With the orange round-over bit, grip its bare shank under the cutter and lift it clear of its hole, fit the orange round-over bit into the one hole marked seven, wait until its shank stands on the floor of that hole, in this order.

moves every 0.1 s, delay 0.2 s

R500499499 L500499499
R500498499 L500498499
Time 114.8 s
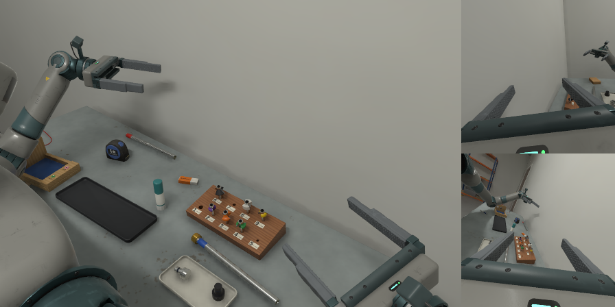C534 R536612360457507590584466543128e533675260 L445600497598507480479504402128e340650458

R500494499e500495501 L500494499e501495500
R499489499e500490501 L499488499e501489500
R499482499e499483501 L499482499e501483500
R499477499e500477500 L499476498e501477500
R499471499e502472500 L499470498e501472501
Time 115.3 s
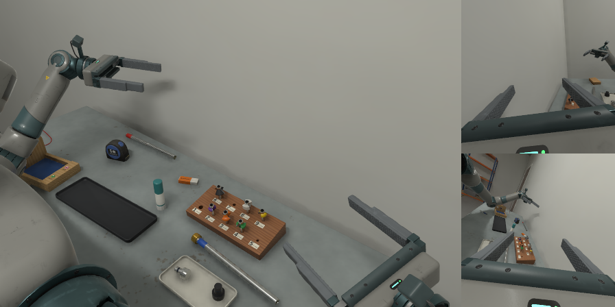C534 R536610361457507590584466543128e533672261 L445598497598507480479504402128e340647458

R500465499e505468501 L500465499e501468503
R500464499e505468501 L500464499e501467503
R500467499e503469501 L500466499e501469502
R499470499e501471501 L499469499e501471501
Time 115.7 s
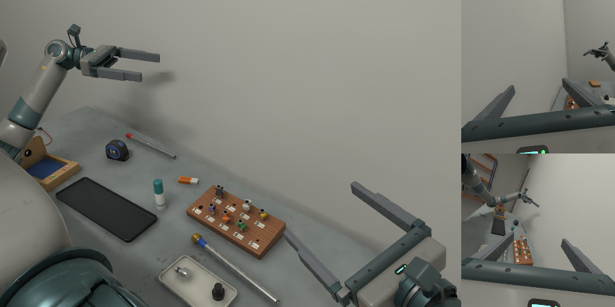C534 R536601361457507590584466543128e534663261 L445589497598507480479504402128e340638459

R499472498e499472501 L499471499e501473500
R499471498e500472501 L499471499e501472500
R500470499e500471501 L499471499e501472500
R500469499e501470501 L500469499e501470501
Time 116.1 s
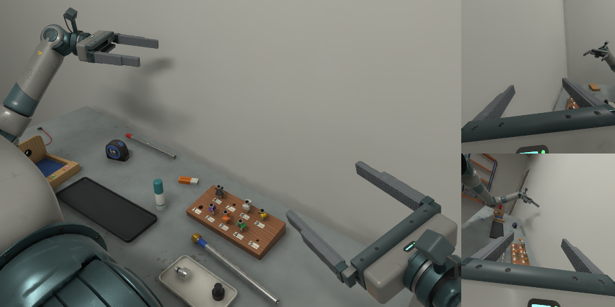C534 R536592361457508590584466543128e534656261 L445580497598507480479504402128e340631459

R500470499e500471501 L500470499e501471500
R499470499e500471500 L500470498e501471501
R499471499e500472500 L499471498e501472500
R499471499e500471500 L499470498e501472500
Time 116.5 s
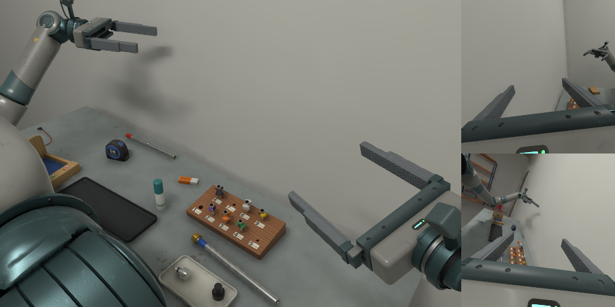C534 R536583361457508590584466543128e534646261 L445571497598507480479504402128e340621459

R499471499e500471501 L499470499e501471501
R500470499e500471501 L500470499e501471501
R500471499e500471501 L500470499e501471501
R500471498e500472501 L500471499e501472500
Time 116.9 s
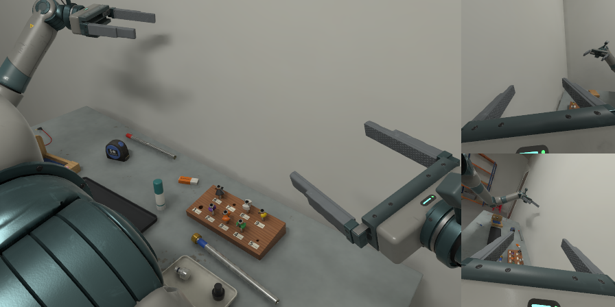C534 R536574361457507590584466543128e534637260 L445562497598507480479504402128e340613459

R499471498e500472501 L499471499e501472500
R499472498e499472501 L499471499e501472500
R499471499e500471501 L499470499e501471500
R500471499e500471501 L499470498e502471500
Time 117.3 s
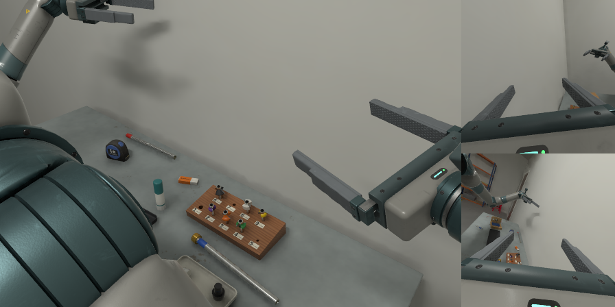C534 R536565360457508590584466543128e534629260 L445553497598507480479504402128e340604459

R500472499e499472501 L499472498e501472500
R500476499e496475500 L500476498e501475498
R499482499e496481500 L500482499e501481498
R499489499
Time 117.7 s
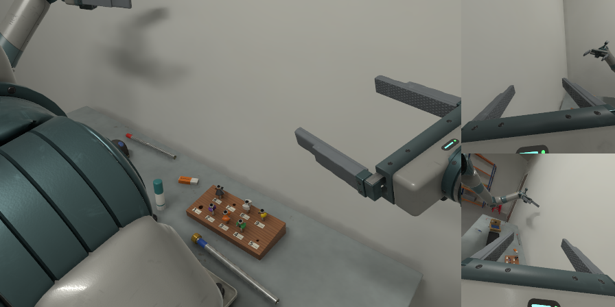C534 R536556361457508590583466543128e534620260 L445544497598507480479504402128e340595459

L499494499
hold
hold
hold
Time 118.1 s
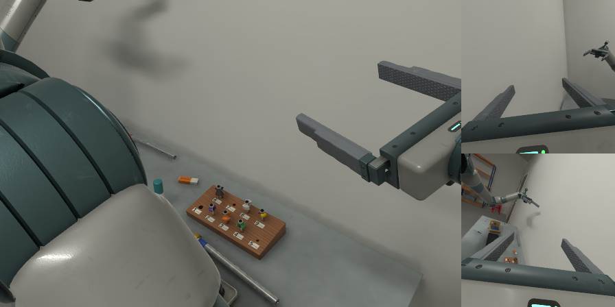C534 R536552361457507590584466543128e533615260 L445540497598507480479504402128e340590458

R499498499501500500500
R498497502502500501500e500500502
R497497506503499502500e499501502
R495496512504499503500e499501503
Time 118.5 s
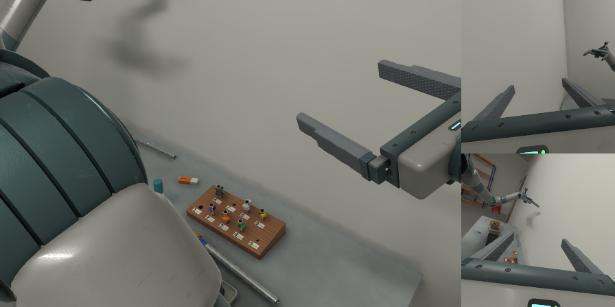C534 R536552361457507590584466543128e533615261 L445540497598507480479504402128e340590458

R494496516506498504500e499502504
R493494521508498505500e498503505
R493494525509499507500e497505505
R492494529510499508500e496505506
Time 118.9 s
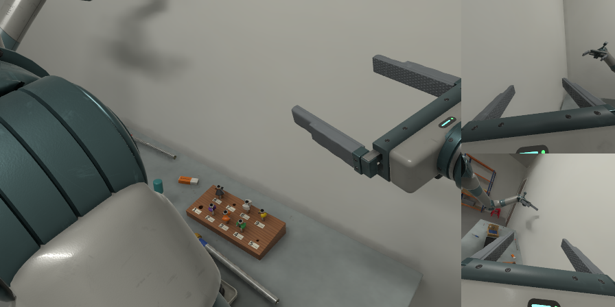C534 R534551366455500589584466543128e532615261 L445540497598507480479504402128e340590458

R492496532511500510500e495507506
R492497535511501511500e494507507
R492500538511503512500e493509507
R493503540511504513500e492509508
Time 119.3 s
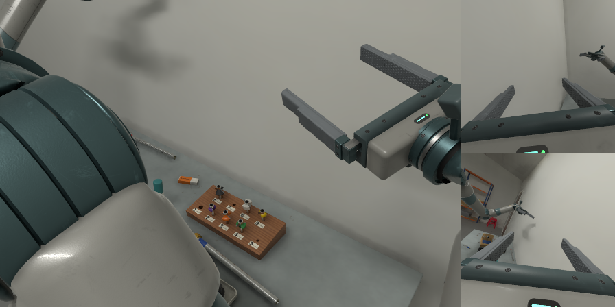C534 R532549374454488588586469540128e531616263 L445540497598507480479504402128e340589458

R494509543510506514500e491510508
R495515544509508516500e490510508
R495522546507510516500e490510508
R495530546504511516500e490510508
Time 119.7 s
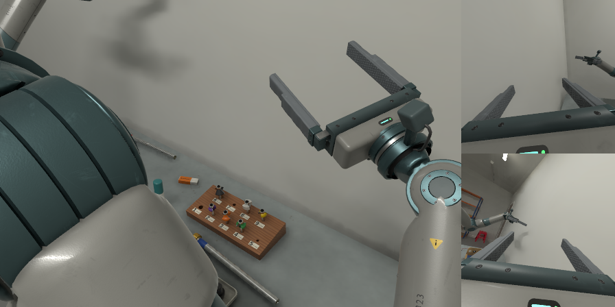C534 R531551388461471587591477534128e529619265 L445540497598507480479504402128e340589458

R494538545502513516500e489510508
R492547544499514516500e489509507
R489556542496516515500e489509506
R486565538492516514500
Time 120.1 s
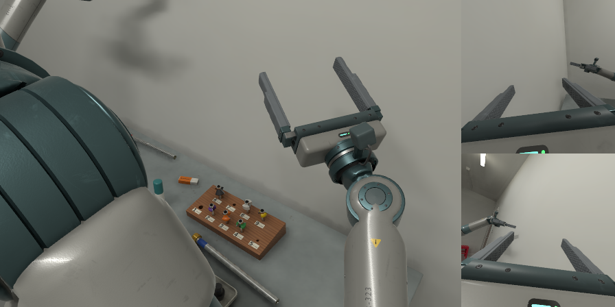C534 R529560403477461589597492522128e526623268 L445540497598507480479504402128e340590458

R482573533489517512500 L500499498
R478580527486516511500e490507505
R474584521483516509500e491506504
R471587514481515507500e493505504
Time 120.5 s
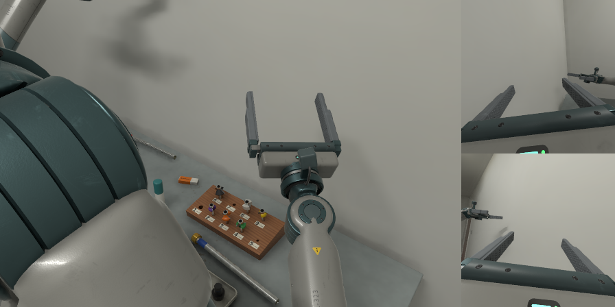C534 R525580415499465594600508504128e521626270 L445540497598507480479504402128e340589458

R467589507479514505500e493505504
R464589499478512502500e494504504
R462586492478511501500e494504504
R462582486478509500500e494504504
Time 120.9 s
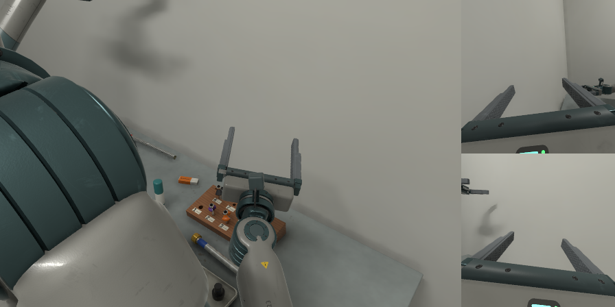C534 R516607420517484597598515485128e516629271 L445540497598507480479504402128e340590458

R462576481478508499500e494504504
R463570477479507498500e494504503
R465562474480505497500e494503503
R468555473481504496500e494503503
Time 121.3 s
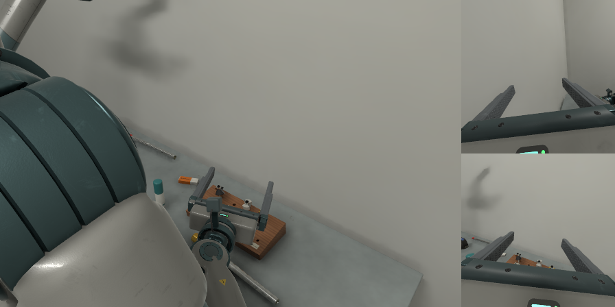C534 R504633417528507596595510472128e513631272 L445540497598507480479504402128e340590458

R472547474483503496500e495503502
R476540475485502497500e496503503
R480532478488502497500e497502502
R485524482491501498500e498501502
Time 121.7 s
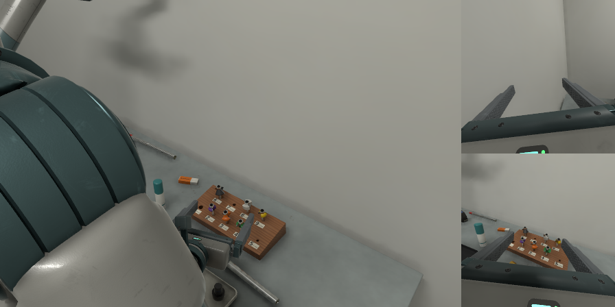C534 R494650409533524591594500466128e511632272 L445540497598507480479504402128e340589458

R489517487493501498500e498501502
R493510491
R497504495
hold
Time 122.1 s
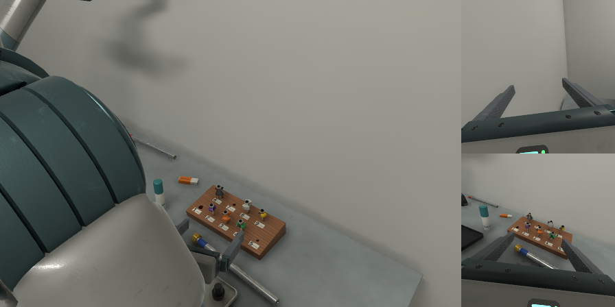C534 R489658404535532588593494465128e510632272 L445540497598507480479504402128e340589458

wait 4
R500499498
hold
hold
R503502503502500500460
R506506508503500499460
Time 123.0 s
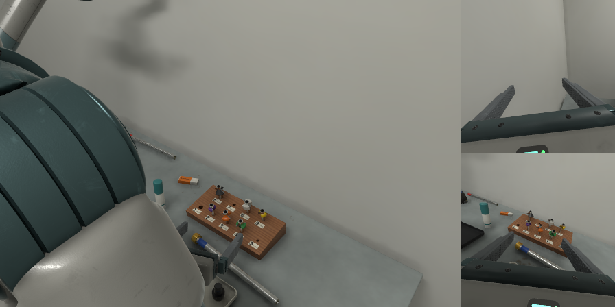C534 R489659404535534587593494465128e510633272 L445540497598507480479504402128e340589458

R509511513505500498460
R510513516506500498460
R509512515506500498460
R507509512505500499460
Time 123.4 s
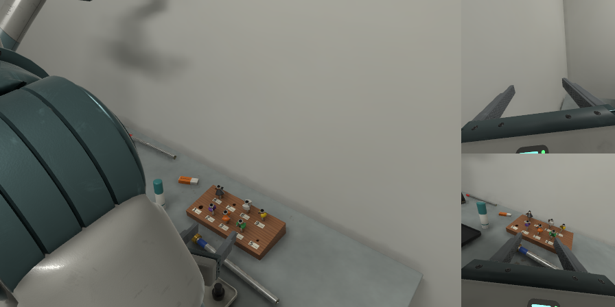C534 R491661406536530588593494465071e509633273 L445540497598507480479504402128e340589458

R505505506503500499467
hold
hold
hold
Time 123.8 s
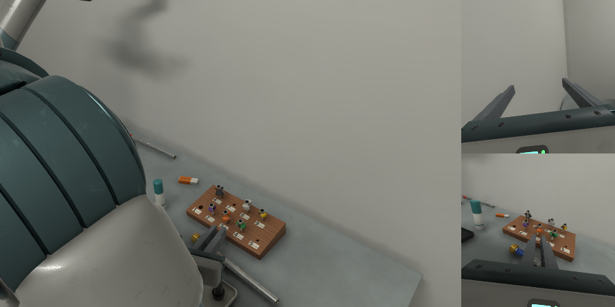C534 R493664410536525590593494464013e508634275 L445540497598507480479504402128e340589458

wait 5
R503504506502500499500
R505508513503500499500
R507509517504500499500
R506506516
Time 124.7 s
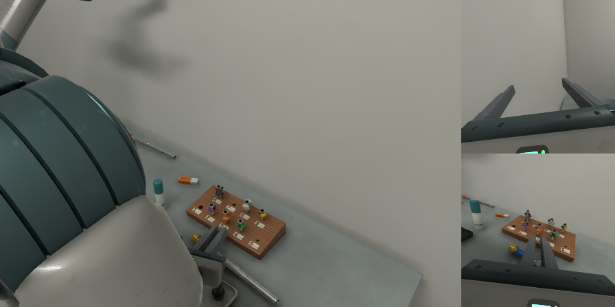C534 R493665411536524590593494464013e508634276 L445540497598507480479504402128e340589458

R506503513
R505500510500500500500
R503499508
R502498506
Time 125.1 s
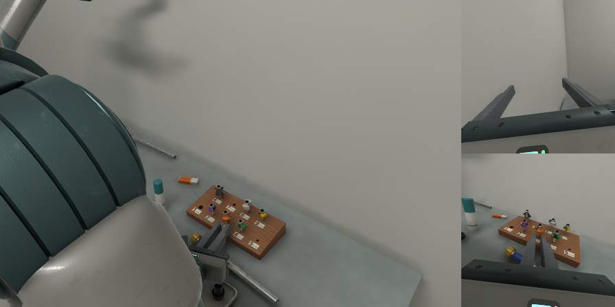C534 R496667417536521591593494464013e507635280 L445540497598507480479504402128e340589458

R502499504
hold
R501498500
hold
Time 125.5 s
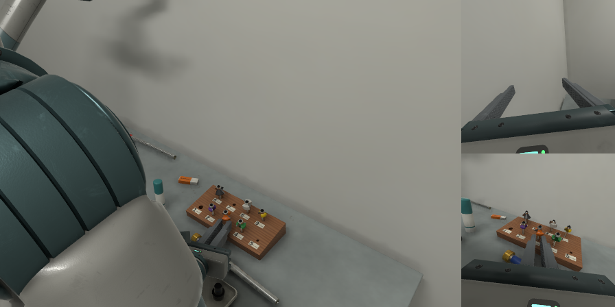C534 R496667418536522591593494464013e507635282 L445540497598507480479504402128e340589458

R499496498
R499495497
R499494497
R499494497
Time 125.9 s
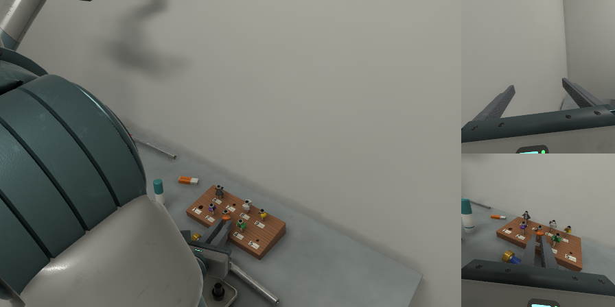C534 R496667419536522591593494464013e507635282 L445540497598507480479504402128e340589458

hold
hold
R501498500
R501499502
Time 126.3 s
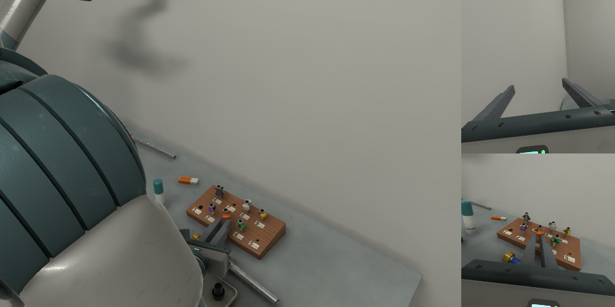C534 R496665418536522591593494464013e508635282 L445540497598507480479504402128e340589458

R502500505
R503501507
R504501508
R504501508
R503501506
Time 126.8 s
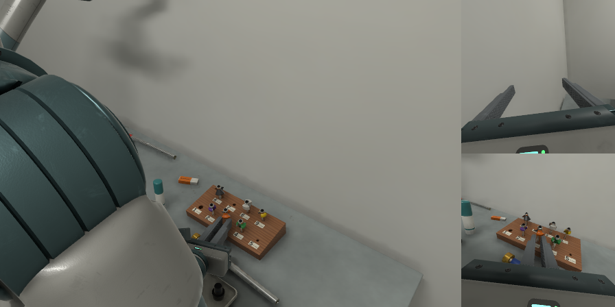C534 R496666419536522591593494464013e507635283 L445540497598507480479504402128e340589458

R502500504
R501500502
hold
hold
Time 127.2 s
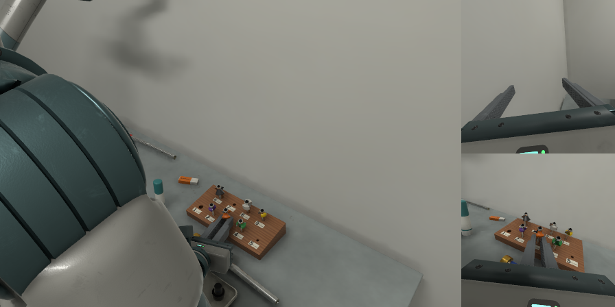C534 R497666422536522591593494464013e508635285 L445540497598507480479504402128e340589458

R500499499500500500494
hold
hold
hold
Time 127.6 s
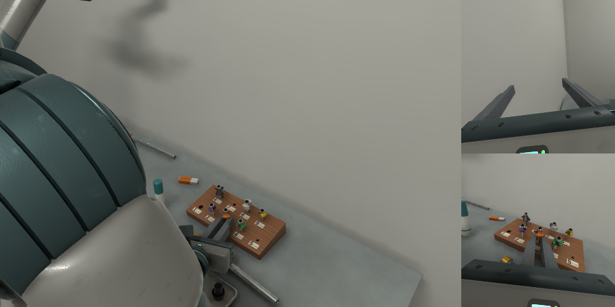C534 R498666422536522591593494464007e508635285 L445540497598507480479504402128e340589458

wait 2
R500499499502500500500
R500498499503500499500
R500497498
R500495498
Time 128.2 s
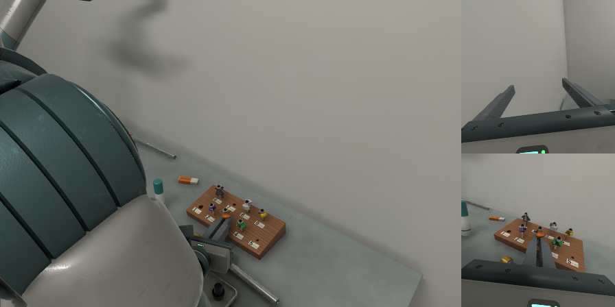C534 R498666422536521591593494464007e508635285 L445540497598507480479504402128e340589458

R500492498
R499490498
R499486497
R499484497
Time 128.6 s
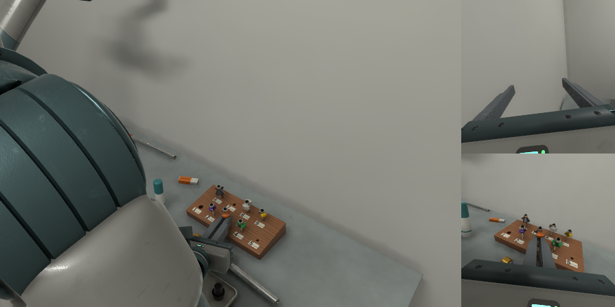C534 R497665422536520591593494464007e507635284 L445540497598507480479504402128e340589458

R499485497
R499486497
R499490497
R499493498
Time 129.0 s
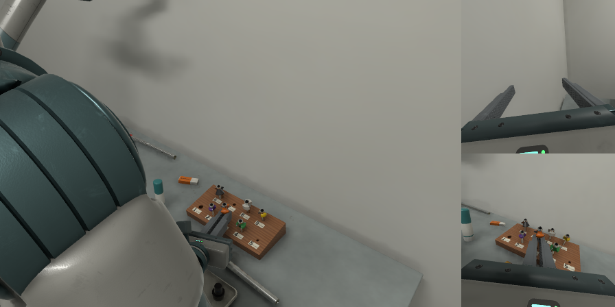C534 R497661421537520591593494464007e508635284 L445540497598507480479504402128e340589458

hold
hold
hold
R502497504
R504496511
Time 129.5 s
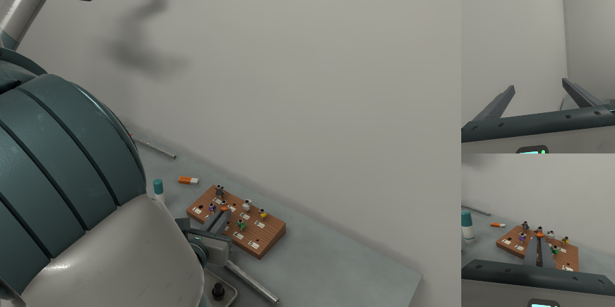C534 R497659421537519591593494464007e508635284 L445540497598507480479504402128e340589458

R507494521e507499522
R509495528
R510497531
R509500530
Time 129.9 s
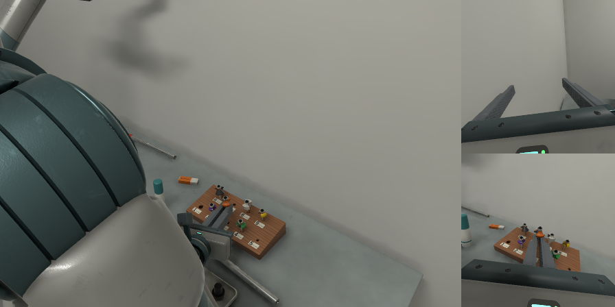C534 R499658426537519591593494464007e510635288 L445540497598507480479504402128e340590458

R508503523
R506505516
R503505509
R502504504
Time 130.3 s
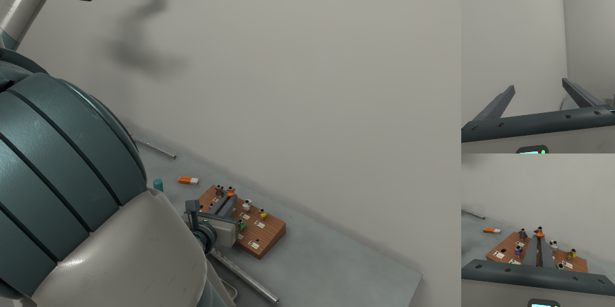C534 R501658434537519591593494464007e510635295 L445540497598507480479504402128e340590458

hold
R501501499
hold
hold
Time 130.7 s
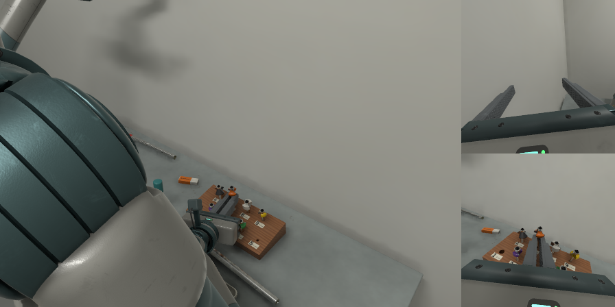C534 R502660436537519591593494464007e510635297 L445540497598507480479504402128e340590458

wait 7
R500500499
R500501499
R500502499
R500502499
R500502499
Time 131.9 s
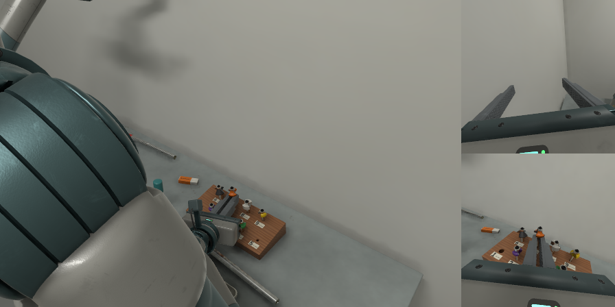C534 R502660436537519591593494464007e510635297 L445540497598507480479504402128e340590458

R500502500
R501504500
R501505500
R501506500
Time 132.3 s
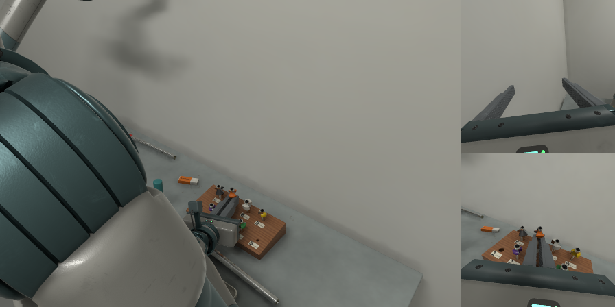C534 R502661436537519591593494464007e509635297 L445540497598507480479504402128e340590458

R501506500
R501505500
hold
hold
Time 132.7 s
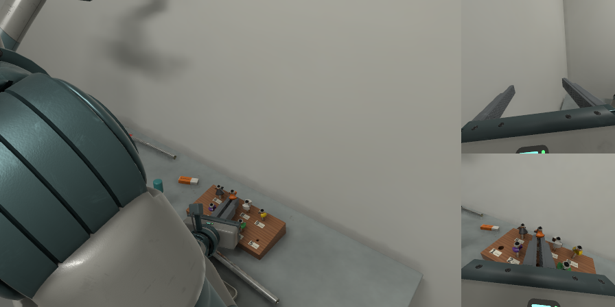C534 R502663437537519591593494464007e509635297 L445540497598507480479504402128e340590458

hold
R500499499500500500506
hold
hold
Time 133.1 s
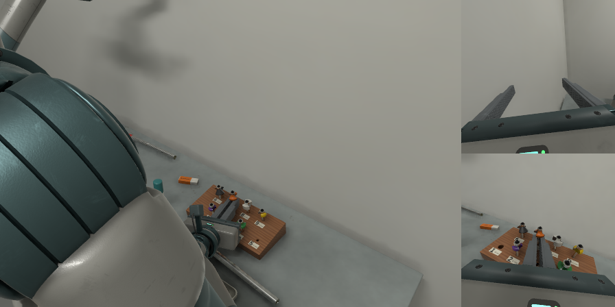C534 R502664437537519591593494464007e509635298 L445540497598507480479504402128e340590458

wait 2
R500499497
R499499495
R498500493
R498500491
